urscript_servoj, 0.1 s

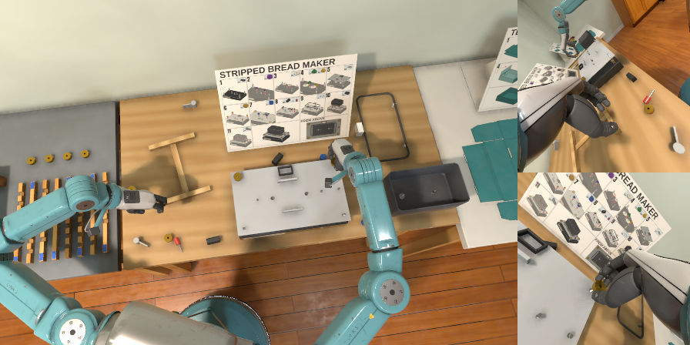R joints 100 36 -78 63 81 -62 4, 706 -246 126, -1 0 -100, 92 38 -1, 17, tips 15 30 124, 25 63 125, 6 62 125. L joints 99 78 -76 127 106 -63 -17, 420 242 142, 0 0 -100, -44 90 0, 34, tips 16 -22 125, 24 -71 126, 6 -71 125. Torso joints 212. Base. Camera 268 -124 1195, 31 8 -95, 26 -97 0
servoj([1.7478, 0.6312, -1.3695, 1.0996, 1.4191, -1.0787, 0.0725]) # right
rq_move(209) # right
set_thumb([0.015, 0.030, 0.124]) # right
set_index([0.025, 0.063, 0.125]) # right
set_middle([0.006, 0.062, 0.125]) # right
servoj([1.7295, 1.3693, -1.3263, 2.2149, 1.8484, -1.1039, -0.2913]) # left
rq_move(165) # left
set_thumb([0.016, -0.022, 0.125]) # left
set_index([0.024, -0.071, 0.126]) # left
set_middle([0.006, -0.071, 0.125]) # left
set_torso([0.212])
set_base([0.000, 0.000, 0.0000])

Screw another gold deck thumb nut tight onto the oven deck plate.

servoj([1.7390, 0.6323, -1.3698, 1.1033, 1.4147, -1.0699, 0.0747]) # right
rq_move(249) # right
set_thumb([0.016, 0.042, 0.121]) # right
set_index([0.023, 0.056, 0.124]) # right
set_middle([0.006, 0.058, 0.123]) # right
rq_move(166) # left
set_thumb([0.015, -0.022, 0.125]) # left
set_middle([0.007, -0.072, 0.126]) # left
set_base([0.000, 0.000, 0.0006])
